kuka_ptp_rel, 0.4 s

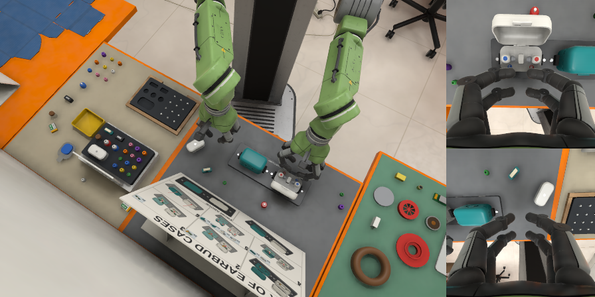R joints -11 -40 96 42 138 122 -96, 435 -130 106, 0 0 -100, -42 -91 0, 17, tips 18 -16 146, 18 16 147, -18 16 147, -18 -16 147. L joints -11 -30 69 59 33 -95 105, 500 98 50, 28 -13 -95, -42 -91 0, 16, tips 18 16 130, 18 -16 131, -18 -17 131, -18 17 131. Torso joints 778. Base. Camera 760 -78 853, -35 -4 -94, -12 99 0

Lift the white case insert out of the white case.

R: PTP_REL {A1 0.03, A2 0.16, A3 -0.07, A4 -0.12, A5 0.02, A6 -0.01, A7 -0.03}
R: GRIP(17.3)
L: PTP_REL {A1 -0.14, A2 2.54, A3 -2.59, A4 -2.14, A5 -1.20, A6 2.84, A7 -1.21}
L: GRIP(13.7)
L: SET_thumb({thumb_x 0.0, thumb_y -1.2, thumb_z -0.7})
L: SET_index({index_x 0.0, index_y 1.4, index_z -0.2})
L: SET_middle({middle_x 0.0, middle_y 1.6, middle_z 0.2})
L: SET_ring({ring_x 0.0, ring_y -1.1, ring_z 0.2})
